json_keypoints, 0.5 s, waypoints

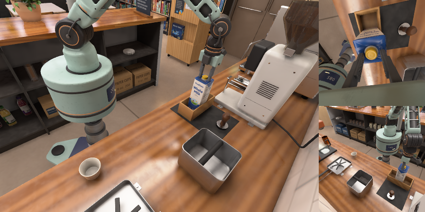R 638 -98 199, 0 0 -100, 72 -69 0, 37. Camera 411 -760 582, 3 75 -66, 100 3 8
{"arm": {"points": [637.4, -97.7, 318.9, 617.1, -78.1, 198.8, 658.5, -117.8, 199.0]}}

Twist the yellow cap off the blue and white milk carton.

{"arm": {"points": [636.2, -94.1, 317.5, 616.4, -74.5, 197.3, 657.8, -114.2, 197.7]}}
